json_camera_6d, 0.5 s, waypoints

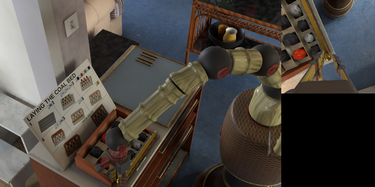R -84 346 1427, -2 68 73, 62 58 -52, 33. Base. Camera 1369, 1 -68 -73
{"arm": {"position": [-0.084, 0.346, 1.427], "rotation": [0.783, -0.448, 0.433, 0.622, 0.581, -0.524], "gripper": 0.033}, "base": [0.000, 0.000, 0.000]}

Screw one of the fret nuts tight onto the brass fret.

{"arm": {"position": [-0.085, 0.347, 1.427], "rotation": [0.199, -0.719, 0.666, 0.980, 0.157, -0.124], "gripper": 0.033}, "base": [0.000, 0.000, 0.000]}
